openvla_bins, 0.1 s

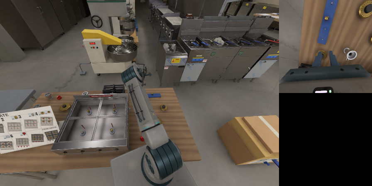R 15 -45 1032, 1 72 69, 40 63 -66, 25. Base. Head -21 46. Camera 855, 0 -69 -72

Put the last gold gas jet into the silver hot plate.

148 129 136 130 123 124 57 128 128 128 128 128
